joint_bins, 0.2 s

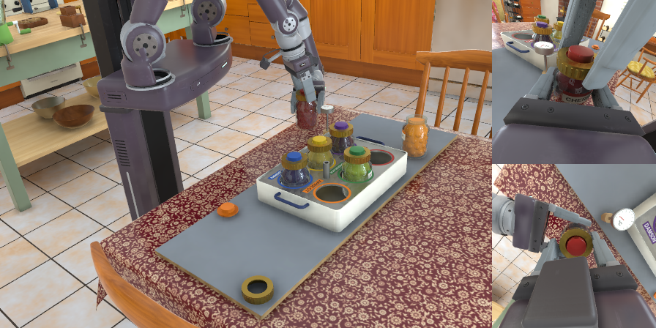R joints -40 27 28 96 0 15 0, 398 92 140, 18 15 -97, 64 -77 0, 65. L joints 21 38 81 46 -103 -83 -166, 400 86 97, 17 -97 -16, -98 -17 -1, 68. Torso joints 709. Base. Camera 796 -1200 660, -38 79 -48, 92 38 -10

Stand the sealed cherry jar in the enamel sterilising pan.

128 128 128 128 128 128 128 128 128 128 128 128 128 128 128 157 128 128 128 128
